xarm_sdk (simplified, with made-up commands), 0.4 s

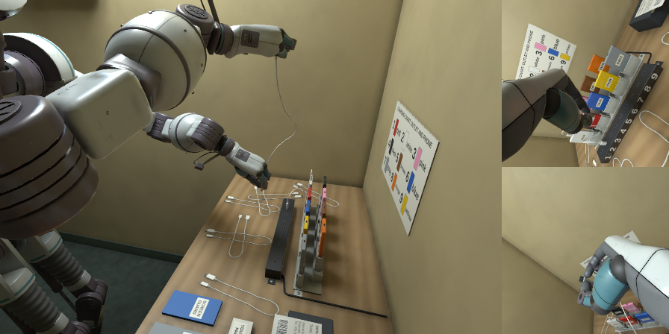R 762 20 668, 49 83 -27, 86 -51 -1, 3, tips 24 41 133, 27 71 136, 9 56 79. L 741 59 234, 44 33 -84, -77 62 -16, 0, tips 22 -46 153, 25 -68 155, 8 -55 79. Base. Camera 611 -797 718, 9 89 -44, 100 -10 2
right.set_servo_cartesian([761.5, 20.5, 667.9, -178.2, -74.3, 57.5])
right.set_gripper_position(18)
right.move_thumb(24.0, 40.8, 133.4)
right.move_index(26.9, 71.3, 136.0)
right.move_middle(8.8, 56.1, 78.5)
left.set_servo_cartesian([740.5, 59.1, 234.1, -169.3, 31.7, -123.1])
left.set_gripper_position(0)
left.move_thumb(21.6, -46.2, 152.8)
left.move_index(24.9, -67.9, 154.7)
left.move_middle(8.4, -55.0, 79.2)
base.move(0.0, 0.0, 0.0)

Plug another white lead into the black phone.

right.set_servo_cartesian([867.4, 57.0, 684.5, -179.1, -74.4, 51.4])
right.set_gripper_position(0)
right.move_thumb(25.2, 48.6, 129.5)
right.move_index(28.0, 63.7, 132.2)
right.move_middle(8.8, 56.2, 78.5)
left.set_servo_cartesian([840.8, 100.3, 252.0, -170.5, 30.8, -113.0])
left.move_thumb(22.8, -59.1, 148.8)
left.move_index(26.8, -55.4, 150.5)
left.move_middle(8.4, -55.0, 79.0)
base.move(0.1, -0.1, 0.0)
